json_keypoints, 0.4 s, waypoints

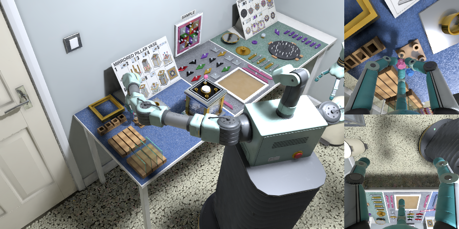R 304 -451 255, 0 0 -100, 0 100 0, 142, tips 0 -82 147, 71 41 147, -71 41 147. L 528 554 47, 1 0 -100, 50 -86 0, 20, tips 0 16 147, 16 -10 146, -15 -9 147. Base. Camera -705 610 1329, 67 -15 -73, -21 -98 1
{"right": {"points": [303.8, -450.6, 374.6, 303.6, -531.7, 254.7, 303.6, -369.6, 254.5], "thumb": [0.0, -81.9, 146.7], "index": [70.7, 40.8, 146.7], "middle": [-70.7, 40.8, 146.7]}, "left": {"points": [527.5, 554.0, 167.4, 538.1, 537.0, 47.4, 518.1, 571.2, 47.4], "thumb": [0.0, 16.4, 146.7], "index": [16.5, -9.5, 146.4], "middle": [-15.3, -9.4, 146.8]}, "base": [0.0, 0.0, 0.000]}

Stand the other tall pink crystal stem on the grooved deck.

{"right": {"points": [303.9, -450.5, 374.6, 303.7, -531.7, 254.7, 303.7, -369.6, 254.6], "thumb": [0.0, -81.8, 146.7], "middle": [-70.7, 40.8, 146.8]}, "left": {"points": [524.3, 543.2, 219.6, 531.0, 533.0, 99.7, 518.9, 553.6, 99.6], "thumb": [0.0, 9.2, 143.7], "index": [7.7, -4.2, 142.2], "middle": [-7.0, -3.7, 142.5]}, "base": [0.0, -0.1, 0.000]}
